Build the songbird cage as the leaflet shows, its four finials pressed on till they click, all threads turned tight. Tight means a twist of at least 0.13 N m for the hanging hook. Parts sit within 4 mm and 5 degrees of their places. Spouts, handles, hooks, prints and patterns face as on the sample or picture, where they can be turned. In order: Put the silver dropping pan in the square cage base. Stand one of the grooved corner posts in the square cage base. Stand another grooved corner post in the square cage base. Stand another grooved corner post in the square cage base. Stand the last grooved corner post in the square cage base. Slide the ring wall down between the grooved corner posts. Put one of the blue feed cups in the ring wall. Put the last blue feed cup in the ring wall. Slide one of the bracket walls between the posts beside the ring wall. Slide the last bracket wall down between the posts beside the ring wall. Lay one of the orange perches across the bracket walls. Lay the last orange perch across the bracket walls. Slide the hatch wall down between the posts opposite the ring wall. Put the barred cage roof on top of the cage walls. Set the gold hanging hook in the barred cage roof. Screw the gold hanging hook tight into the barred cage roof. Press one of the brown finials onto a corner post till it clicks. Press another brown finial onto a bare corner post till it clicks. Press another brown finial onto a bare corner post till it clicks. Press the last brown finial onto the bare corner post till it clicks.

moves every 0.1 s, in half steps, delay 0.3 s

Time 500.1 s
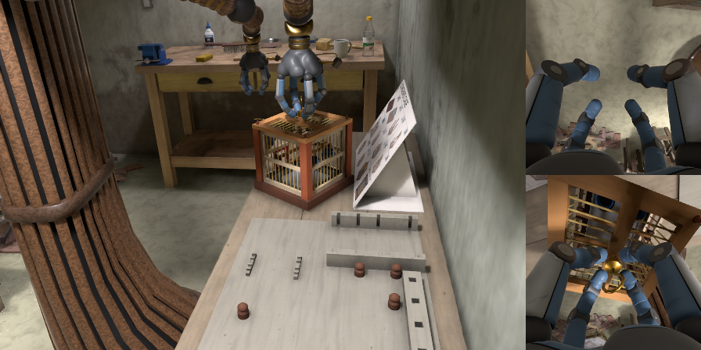C527 R521608566500600500411500455032t500474679i526500678m500526678r474500679e502505468 L482645767500600500562500422060t500540679i539500679m500460679r460500679e476544666

R498500498500408500500e501500508
R496502499500438500500
R500496498500476500500
hold
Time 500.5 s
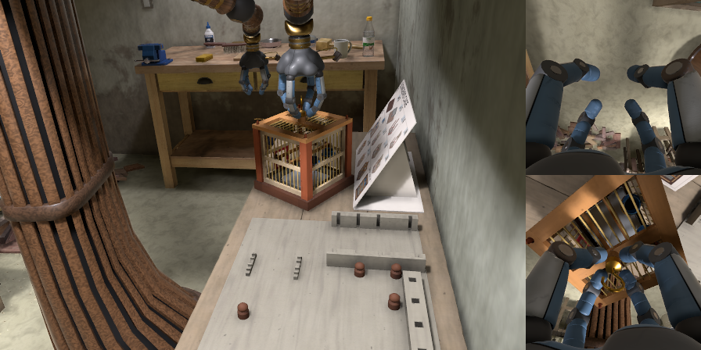C527 R521608566500600500462500407032t500474679i526500678m500526678r474500679e502505469 L481646767500600500562500422060t500540679i539500679m500460679r460500679e476544667

hold
Rt500501500i499500500m500499500r502500500
Rt500505500i496500500m500494500r505500500
Rm500491500r505500500
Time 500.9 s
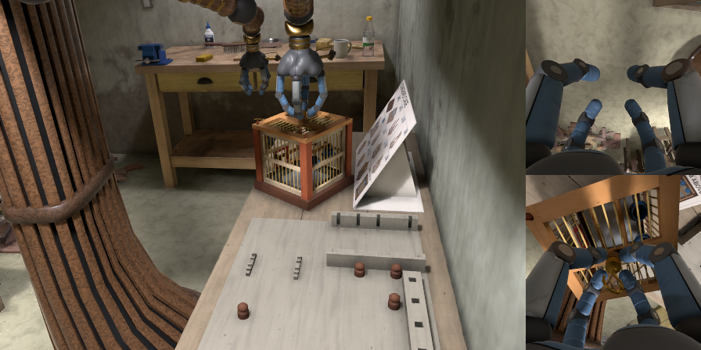C527 R522608566500600499472499404032t500474679i526500678m500526678r474500679e502504469 L482645767500600500562500422060t500540679i539500679m500460679r460500679e477544666

Rt500505500i496500500m500496500r506500499
Rt500505500i495500500m500495500r506500500
Rt500499500m500501500
Rt500502499i498500499m500497499r503500499
Rt500507496i492500495m500490494r509500494
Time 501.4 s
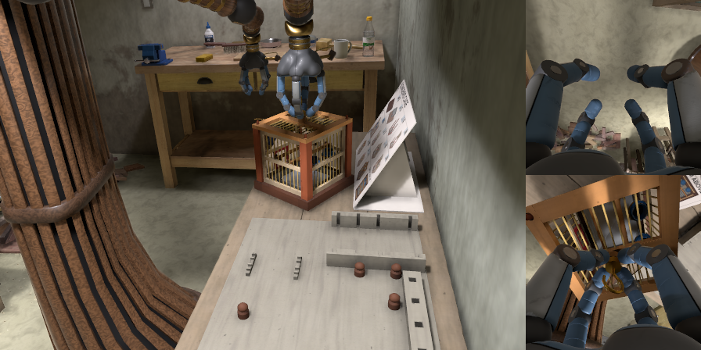C527 R522608566500600499472499404021t500479679i521500679m500520679r480500679e502504469 L482645767500600500562500422060t500540679i539500679m500460679r460500679e477544666

Rt500512494i486500491m500484491r515500490
Rt500512493i484500490m500482490r517500489
Rt500508495i489500494m500488493r512500493
Rt500507496i490500495m500489494r511500494
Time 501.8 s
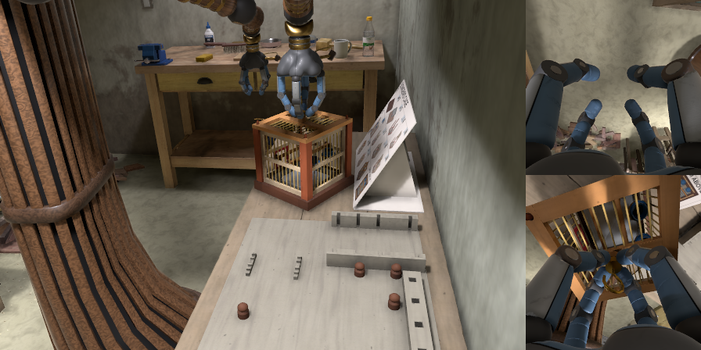C527 R522608566500600499472499404017t500481678i519500678m500519678r482500678e502504469 L482645767500600500562500422060t500540679i539500679m500460679r460500679e477544666

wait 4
R498498498
hold
hold
R495500497
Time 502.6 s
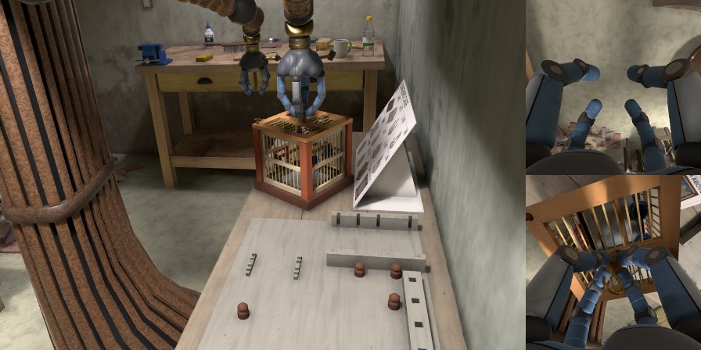C527 R522608566500600500472499404017t500481678i519500678m500518678r482500678e502504469 L482645767500600500562500422060t500540679i539500679m500460679r460500679e477544666

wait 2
R498500498
hold
Rt500508496m500488494r512500493
R498500498502510500500t500507497m500489495r511500494
R498500498502524500500
R497500496500530500500t500508496i488500494m499487493r513500493
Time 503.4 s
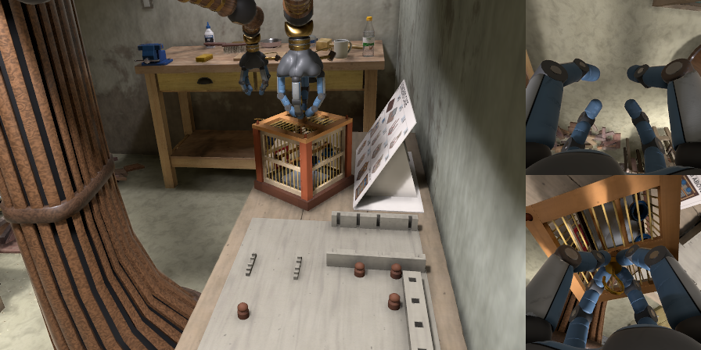C527 R521608566500600500471500404017t500481678i519500678m500518678r482500678e502505469 L482645767500600500562500422060t500540679i539500679m500460679r460500679e477544666

R497500496500532500500t500510495i487500493m499485492r514500492
R498500498500532500500t500511494i485501492m499484491r516500491e500500510
R498500498500530500500 Le493502505
R498500498500530498500i486501493m499485492r515499492e502502510
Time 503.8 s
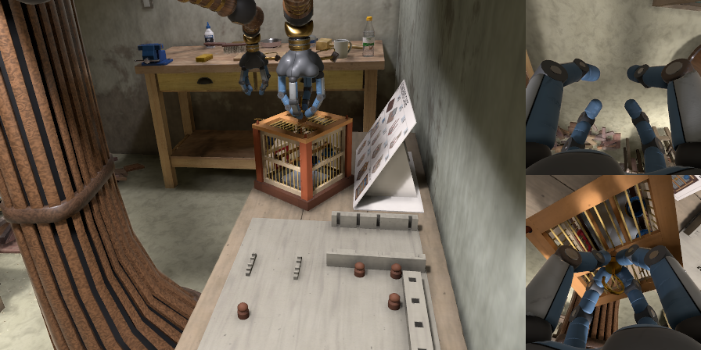C527 R521608566500600500453500412017t500481678i519499678m501518678r482500678e502506468 L482645767500600500562500422060t500540679i539500679m500460679r460500679e476544666

R497496496500494500500t500507496i490501495m499489494r510499494 L497496496e493498505
Rm498490495r510499495 Le486480511
Re499504506
hold
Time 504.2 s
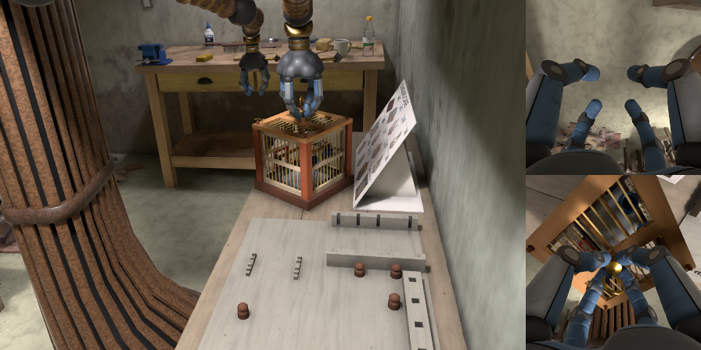C527 R521608566500600500442500418017t500481678i519499678m500518678r482500678e502505469 L482645767500600500562500422060t500540679i539500679m500460679r460500679e477545666

hold
R498496498500516500500t500510495i487501493m500486492r515500492
R498496498500532500500t500515492i480500488m500479487r522500487
R498496498500540500500t500516491i479501487m499478486r522500486
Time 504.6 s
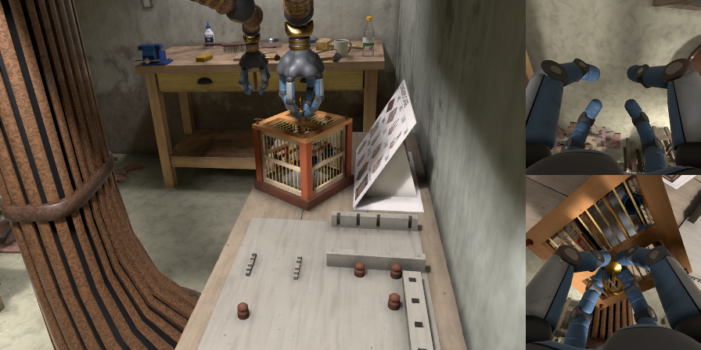C527 R521608566500600500445500416017t500481678i519500678m500518678r482499678e502505469 L481645767500600500562500422060t500540679i539500679m500460679r460500679e475543667

R498496498500538500500t500517490i475501485m499475484r525499484
R496496499500522500500t500519488i473501482m499472481r528499481
Rt500522487i470501480m499469479r531499479
Rt500519489i473501483m498472482r528499482
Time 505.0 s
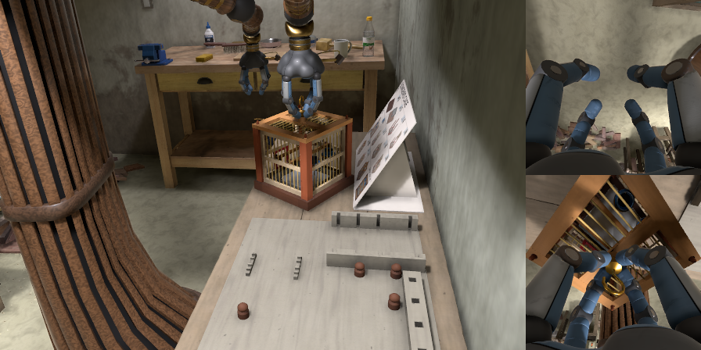C527 R522608566499600500425500434016t500482678i519499677m501518677r483500677e502506468 L482645767500600500562500422060t500540679i539500679m500460679r460500679e476543667

R497498496500500500500t500515492i479501488m498478487r521499487
R497498496500508500500t500514492i480501488m498479488r520498488
R497498496500540500500t500513492i481501489m498480488r519498488e501498508
R497496496500574500500t500513493i482501490m498481490r518498490
R498496498500590500500t500514492i481502489m499480488r520499488
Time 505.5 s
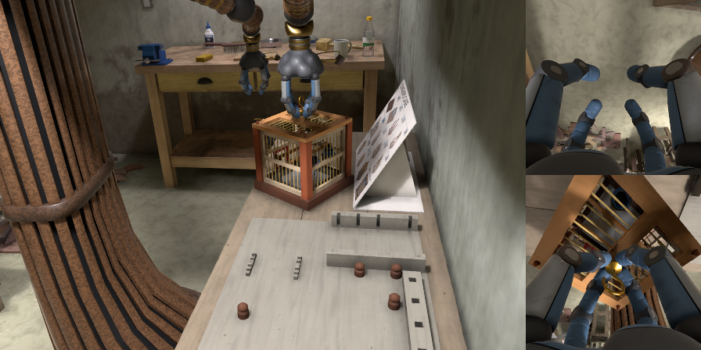C527 R521608566500600500423500436016t500482678i519499677m500518678r483500678e502506468 L482645767500600500562500422060t500540679i539500679m500460679r460500679e476543667

R498496498500594500500t500516491i479502487m499478486r522499486e499508506
R497498496498594500500t500517489i476501485m499475484r525499484
R495498497498594500500t500517490m499476485r524499485e500506510
R496500499500592500500i477501486
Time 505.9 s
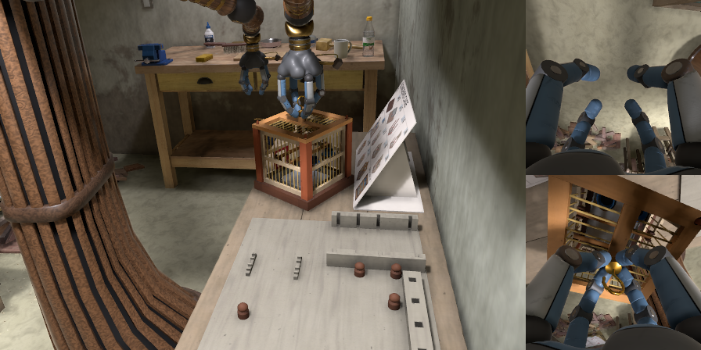C527 R521608567500600500401500486016t500482678i519500677m500518678r482500678e502507468 L482645767500600500562500422060t500540679i539500679m500460679r460500679e476543667

R498496498500592500500e501504506
R497496496498594500500 L497496496
R497496496498594500500e500508508
R498496498500594500500
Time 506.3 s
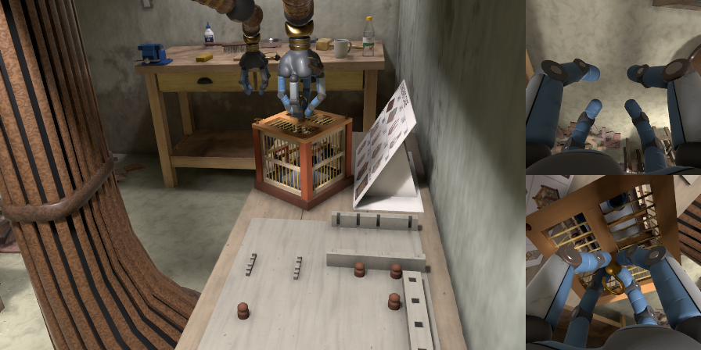C527 R521609566499600500421499561016t500482678i518500677m500518678r483500678e502508468 L482645767500600500562500422060t500540679i539500679m500460679r460500679e476543667

R498498498500592500500e500508508
R495500497500592500500
R498496498500594500500e501504506
R498496498500594500500
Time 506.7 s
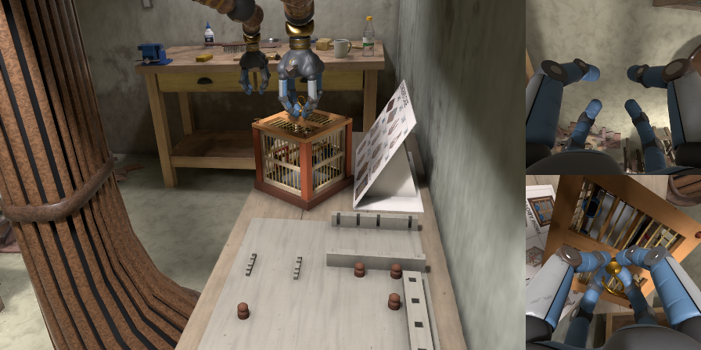C527 R522608566499600500480500598016t500482678i518500677m500518678r483500678e502509468 L482645767500600500562500422060t500540679i539500679m500460679r460500679e475542667

R498496498500594500500
R497496496500594500500e499512504
R495498497500592500500
R498498498500592500500e499510506
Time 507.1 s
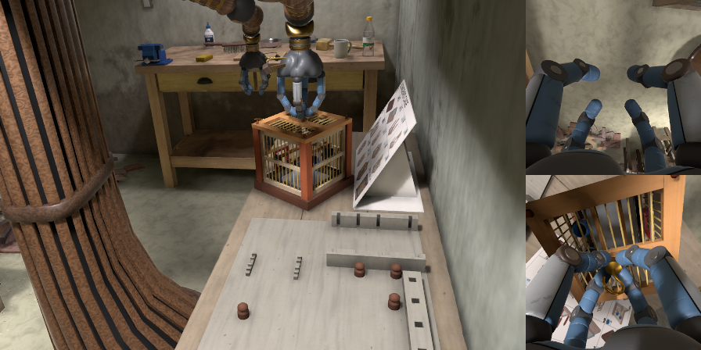C527 R522608566499600500549500587016t500482678i518500677m500518678r483500678e502511467 L482645767500600500562500422060t500540679i539500679m500460679r460500679e476543667

R498498498500594500500
R498496498500594500500e496536499
R496498499500594500500
R497498496500594500500
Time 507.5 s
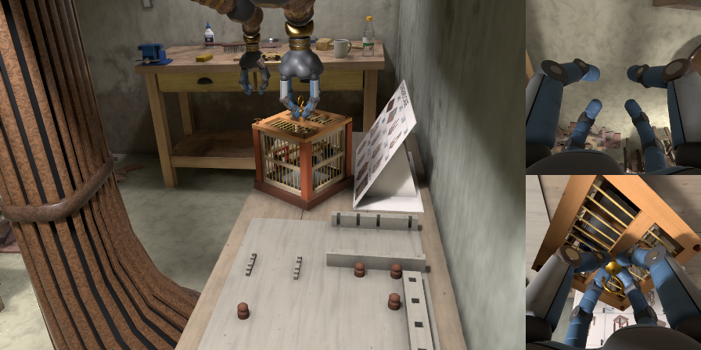C527 R521608566499600500590501543016t500482678i518500677m500518678r483500678e501513467 L482645767500600500562500422060t500540679i539500679m500460679r460500679e476542667

R498496498500592500500
R496498499500592500500
R496498499500594500500e497518505
R498496498500594500500
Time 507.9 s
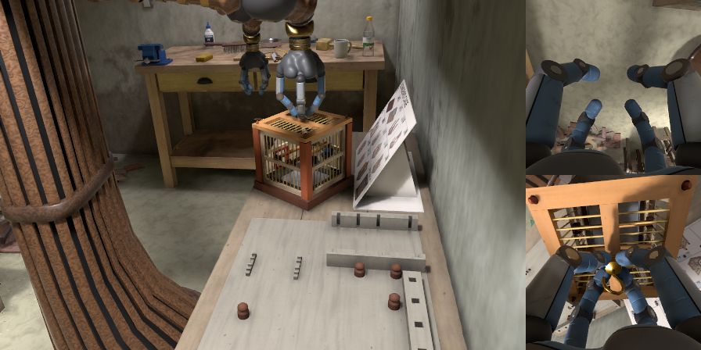C527 R522608566499600500594501466016t500482678i518500677m500518678r483500678e500520465 L482645767500600500562500422060t500540679i539500679m500460679r460500679e476543667

R498496498500592498500i478502487m498477486r523498486e497516505
R497500496500592498500
R497498496500584500500e497516507
R498498498500552500500
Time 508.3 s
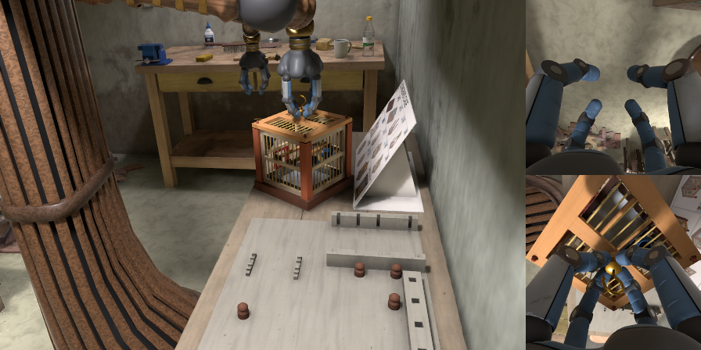C527 R521608566499600500556501417016t500482678i519500677m500518678r483500678e499524465 L482645767500600500562500422060t500540679i539500679m500460679r460500679e476543667

hold
Rt500514492i481501489m499480488r520498488
Rt500511494i485501492m499484491r516498491
Rt500508496i489501495m499488494r512499494
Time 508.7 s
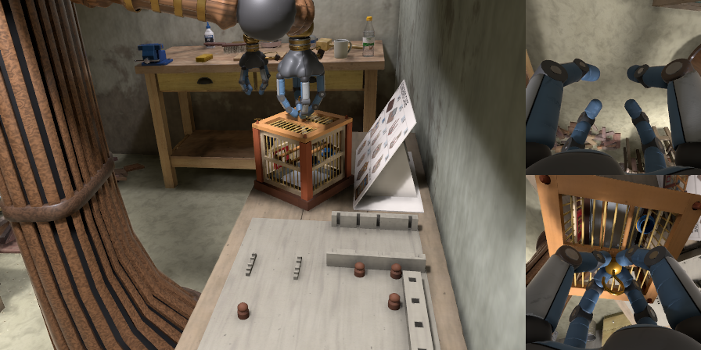C527 R521608566500600500510500401016t500482678i518500677m500518678r483500678e499526465 L482645767500600500562500422060t500540679i539500679m500460679r460500679e476543667

R497496496t500503498i497500498m500496498r504500498
Rt500500499i500500499m500501500r500500499
Rt500499500i501500500r499500500
Rt500499499i501500499m500501499r499500499
Rt500498499i502500499m500502499r498500499
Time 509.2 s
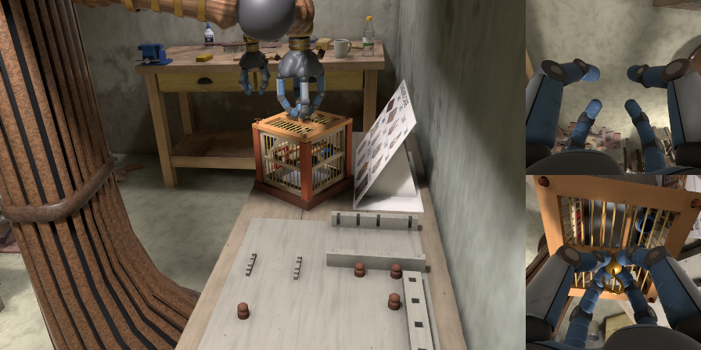C527 R521608566500600500511500401018t500481678i520500678m500519678r481500678e499526464 L482645767500600500562500422060t500540679i539500679m500460679r460500679e476543667

Rt500496499i504500499m500504499r496500499
hold
Rt500498501i502500501m500503501r497500501
R498498498t500499501i501500501m500502501r498500501
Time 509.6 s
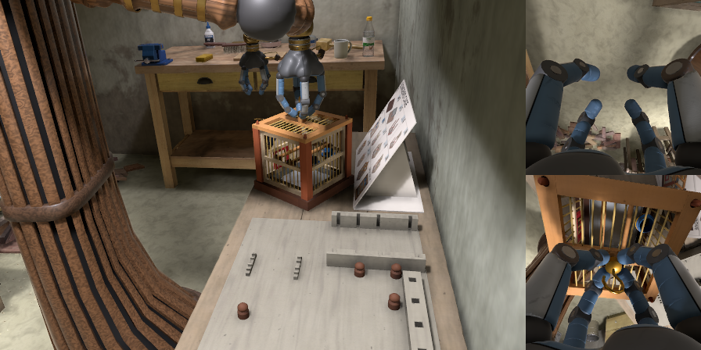C527 R521608566500600500511500401024t500478677i522500677m500522677r479500677e499526464 L482645767500600500562500422060t500540679i539500679m500460679r460500679e476543667

R498496498500492500500t500499501i501500501m500502501r498500501
R498496498500458500500t500499501i501500501
R498498498500422500500e505480507
R498498498500408500500r499500501
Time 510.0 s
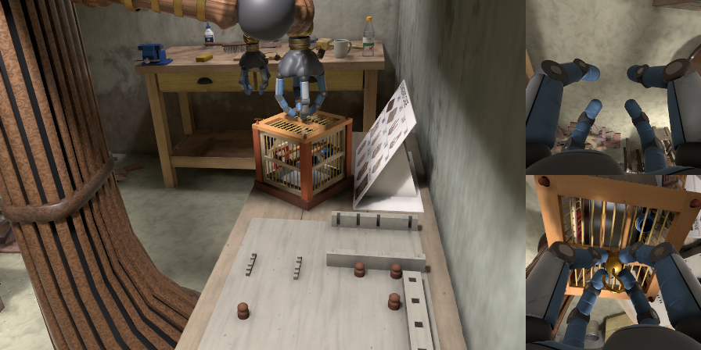C527 R521608566500600500513500401030t500475678i525500678m500525678r475500678e499526464 L482645767500600500562500422060t500540679i539500679m500460679r460500679e476543667

R498496498500406500500t500499500e503484507
R497498496502406500500
R497500496502406500500e503486507
R497500496500406500500
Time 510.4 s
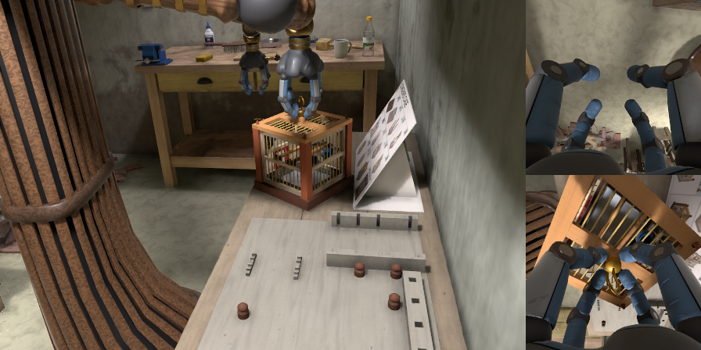C527 R521608566500600500576500435032t500474679i526500679m500525678r474500679e500522465 L482645767500600500562500422060t500540679i539500679m500460679r460500679e476543667

R498496498500406500500e504486511
R498498498500408500500e504486511
R498498498500408500500
R498498498500406500500e504486509
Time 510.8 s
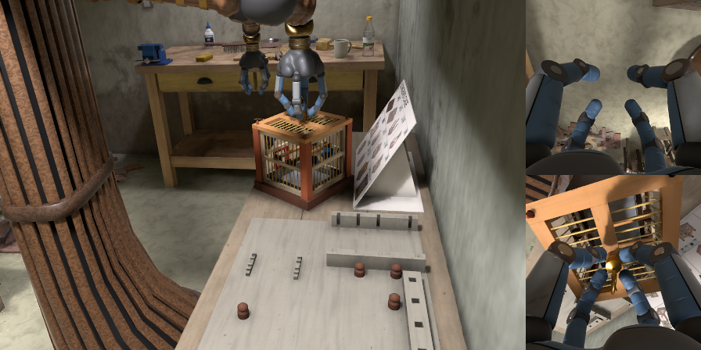C527 R521608566500600500600500501032t500473679i526500679m500525678r474500679e500519465 L482645767500600500562500422060t500540679i539500679m500460679r460500679e476543667

R498498498500406500500
R498498498500406500500e502490510
R498498498500406500500
R498498498500406500500e502490510
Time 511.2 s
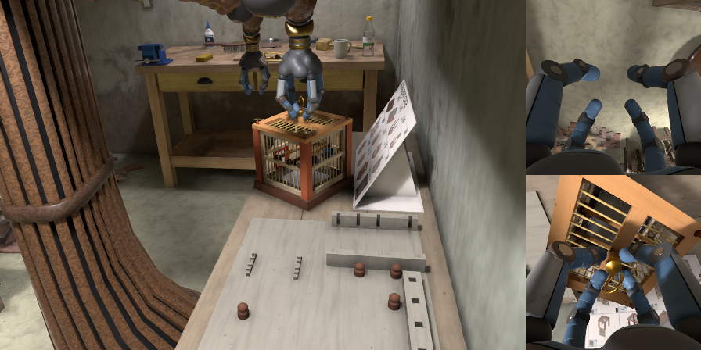C527 R521608566500600500575500566032t500473679i526500679m500525678r474500679e501516466 L482645767500600500562500422060t500540679i539500679m500460679r460500679e476543667

R496498499500406500500
R498496498502408500500e501492508
R497498496502408500500
R497498496500406500500e502494510
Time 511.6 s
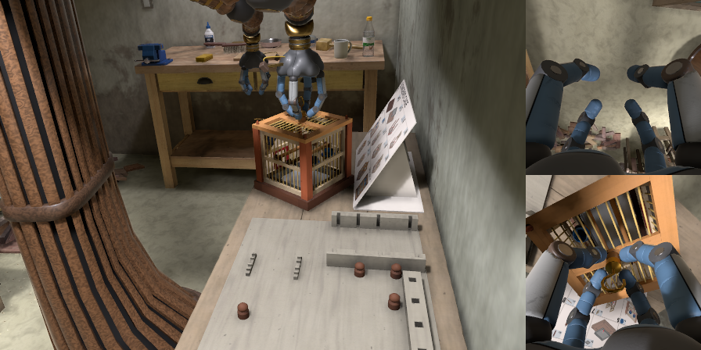C527 R521608566500600500522500597032t500473679i526500679m500525678r474500679e501513466 L482645767500600500562500422060t500540679i539500679m500460679r460500679e476543667

R496500499500406500500e503494514
R498498498500406500500
R500498498500406500500e502490512
R498498498502406500500
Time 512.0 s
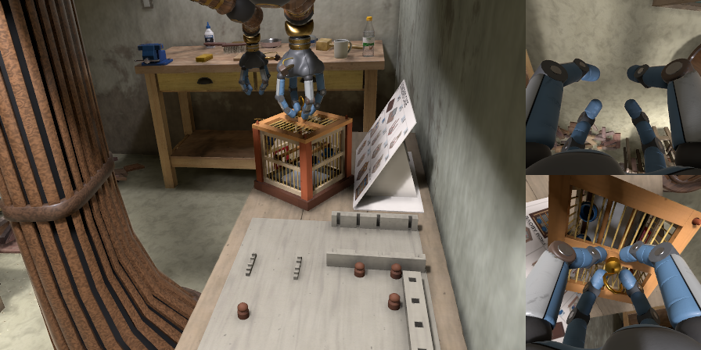C527 R521608566499600500446500584032t500473679i526500679m500525678r474500679e501511467 L482645767500600500562500422060t500540679i539500679m500460679r460500679e476543667

R498498498502408500500e501494506
R497498496500408498500
R497498496500406498500e502494510
R498498498500406500500
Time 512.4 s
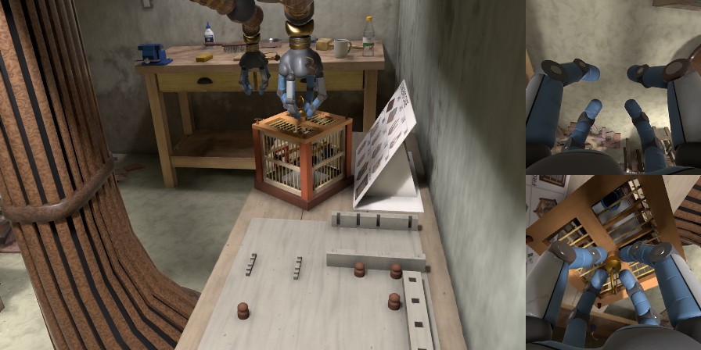C527 R521608567499600500407499537032t500473679i526500679m500525678r474500679e502509467 L482645767500600500562500422060t500540679i539500679m500460679r460500679e476543667

R498498498502406500500e501496504
R498498498502406500500
R497498496500406500500e500500508
R497498496500408500500
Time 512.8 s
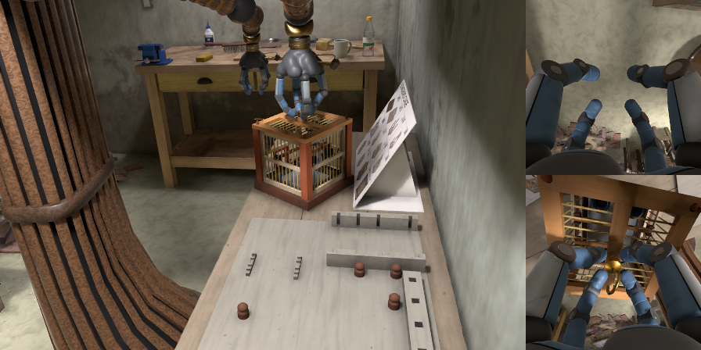C527 R521608566500600500406500467032t500473679i526500679m500525678r474500679e502508468 L482645767500600500562500422060t500540679i539500679m500460679r460500679e476543666

R498498498502408500500e501494506
R498500498502416500500
R498496498500450500500
R498496498500484500500
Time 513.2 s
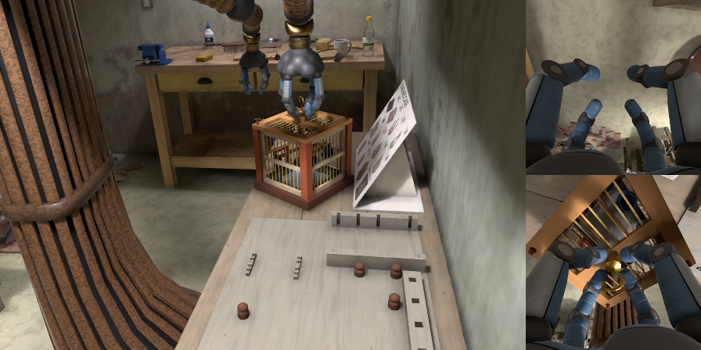C527 R521608566500600500450500414032t500473679i526500679m500525678r474500679e502507468 L481645767500600500562500422060t500540679i539500679m500460679r460500679e476543667

hold
hold
R497500496500500500500t500504500i497500500m500498501r504500500
Rt500505500i495500500m500496501r506500500
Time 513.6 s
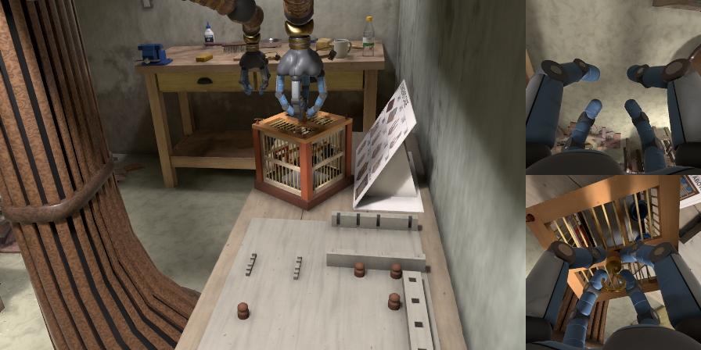C527 R521608566500600500470500404032t500474679i526500679m500526678r474500679e502506468 L482645767500600500562500422060t500540679i539500679m500460679r460500679e476543667

Rt500505500m500495500r506500500
R498498498t500505500i495500500m500494500r506500500
Rt500505500i495500500m500494500
Rt500503498i495500497m500495497r506500496
Rt500507495i489500493m500488493r513500492
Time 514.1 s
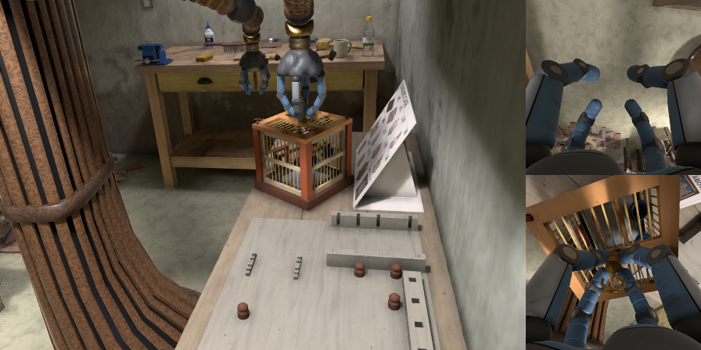C527 R521608566499600500471500404021t500479680i521500679m500521680r480500680e502507468 L482645767500600500562500422060t500540679i539500679m500460679r460500679e476543667

Rt500511493i484500490m500484489r518500489
Ri484500491
Rt500511494i484500491m500484491r518500490
hold
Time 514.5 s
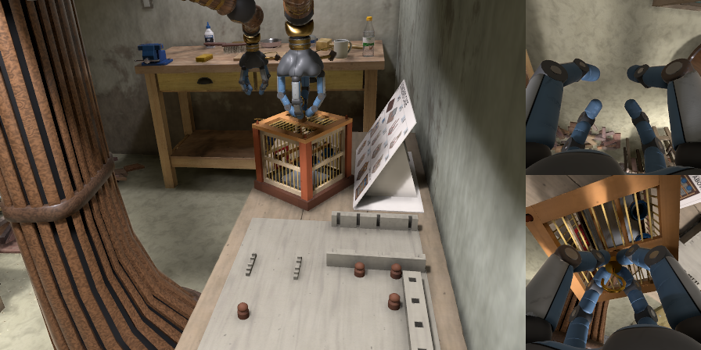C527 R521608566499600500471500404018t500481678i519500678m500519678r481500678e502507468 L482645767500600500562500422060t500540679i539500679m500460679r460500679e476543667

R498498498
R498500498
hold
R498500498500510500500
R498500498500544500500e500504508
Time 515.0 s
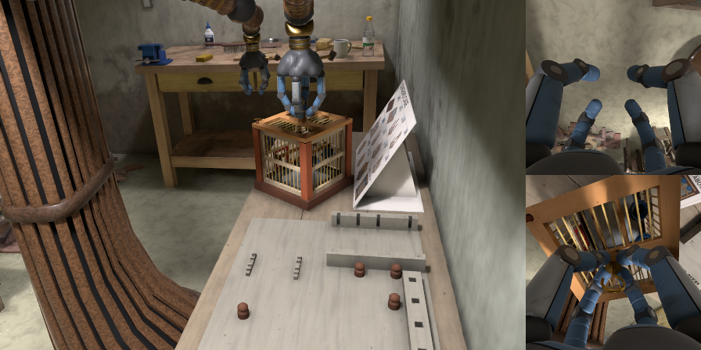C527 R521608566499600500471500404018t500481678i519500678m500518678r482500678e502507468 L482645767500600500562500422060t500540679i539500679m500460679r460500679e476543667

R496500499500576500500
R496500499500590498500t500513493i481500490m500482490r520500489e499510506
R497500496500594498500t500515491i478500487m500479487r523500486e501504504
R497500496500594500500t500516491i477500486m500477486r524500485
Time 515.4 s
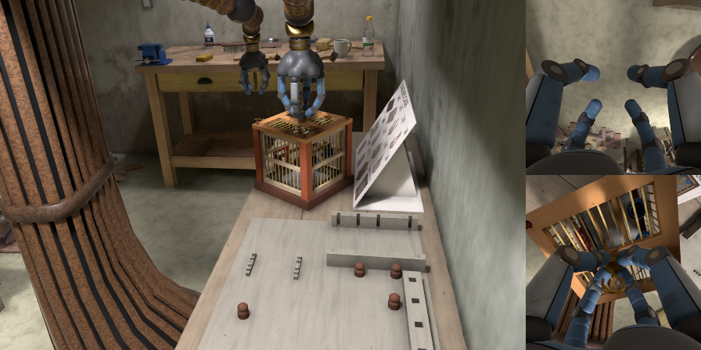C527 R522608566499600500450500413018t500481678i519500678m500519678r482500678e502507468 L482645767500600500562500422060t500540679i539500679m500460679r460500679e475542667

R497498496500594500500e499512506
R498498498500594500500 Le493498507
R498500498500594500500e500510508
R497500496498594500500
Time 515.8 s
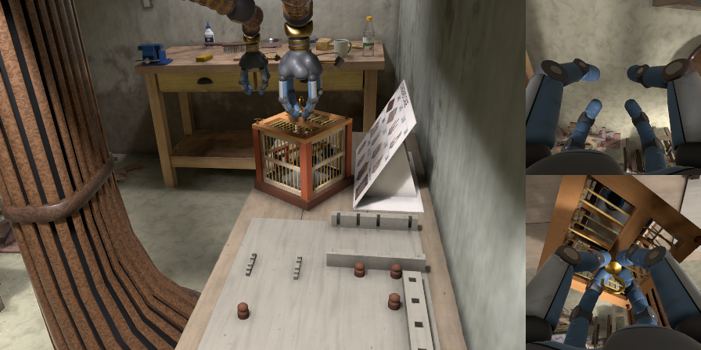C527 R521609566500600500406500466017t500481678i519500677m500518677r482499678e502509467 L482645767500600500562500422060t500540679i539500679m500460679r460500679e476542667

R498498498498594500500e500508508
R498498498500594500500
R498498498500594500500e501506506
R497498496500594500500
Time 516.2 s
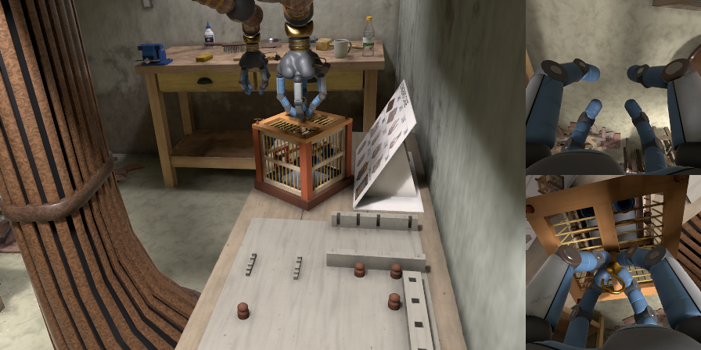C527 R521609566500600500407500536017t500481678i519500677m499518677r482499678e502510467 L482645767500600500562500422060t500540679i539500679m500460679r460500679e475542667

R498498498500594500500e499512504
R498498498500594500500i477498486m502478486r524501485
R498498498500594500500e499510506
R495498497500594500500
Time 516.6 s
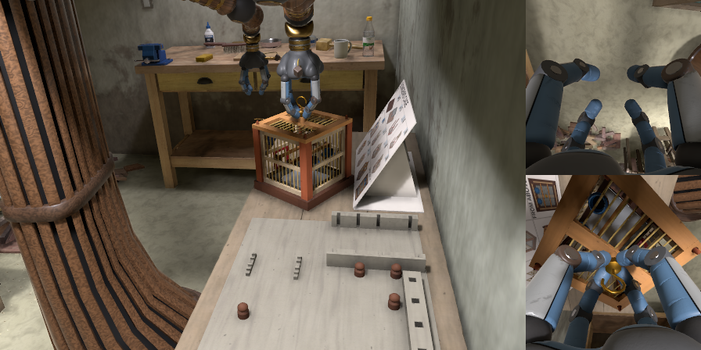C527 R521609566500600500453500588017t500482678i518500677m499518677r482499678e501512467 L482645767500600500562500422060t500540679i539500679m500460679r460500679e476543667

R495498497500592500500e499514504
R498498498500592502500e499512504
R498498498500594502500
R498498498500594500500e499514504
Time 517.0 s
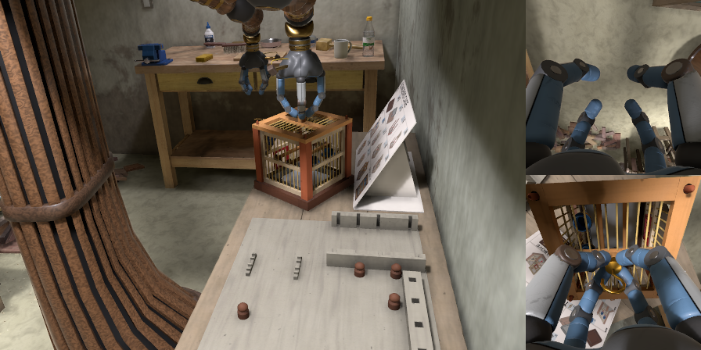C527 R521609566500600500523500597017t500482678i519500677m500518677r482500678e501514466 L482645767500600500562500422060t500540679i539500679m500460679r460500679e476543667

R498498498500594500500
R498498498500594500500e499512504
R498498498500594500500
R496498499500594500500
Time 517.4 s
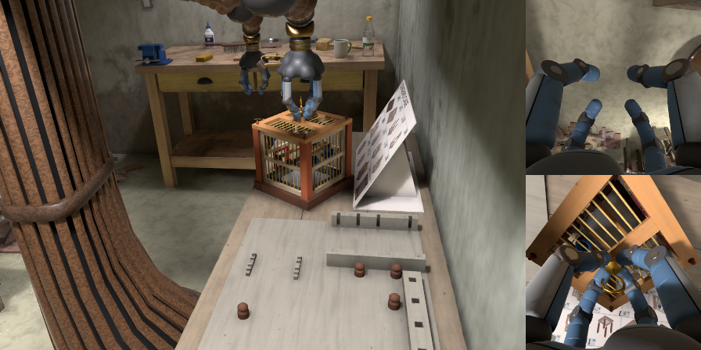C527 R522609566499600500581501559017t500481678i519500677m500518677r482500678e501517466 L482645767500600500562500422060t500540679i539500679m500460679r460500679e476543667

R495498497500594500500e496518503
R497498496500592500500
R498498498500592500500e499512504
R498498498500594500500
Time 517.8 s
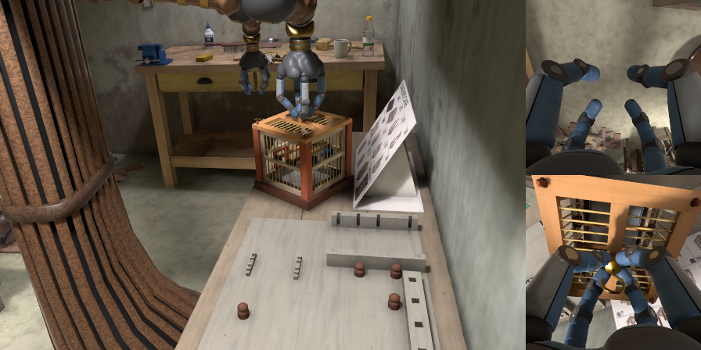C527 R521609566499600500600501492017t500482678i519500677m500518677r482500678e500520465 L482645767500600500562500422060t500540679i539500679m500460679r460500679e476543667

R498498498500594498500
R498498498500594498500t500516490m500478487e495520505
R497498496500594500500e497514507
R497498496500586500500
